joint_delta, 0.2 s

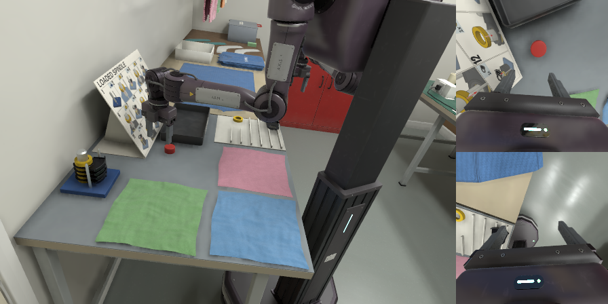R joints 14 -9 17 87 -57 -105 41, 494 -213 148, 0 0 -100, 0 -100 0, 110. L joints -2 -4 53 97 -24 -92 -80, 312 482 82, 0 0 -100, -77 -63 0, 70. Torso joints 900. Base. Camera -538 678 606, 73 -41 -55, -42 -90 12

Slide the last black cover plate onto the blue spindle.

L496498473502468501470500 B500500500
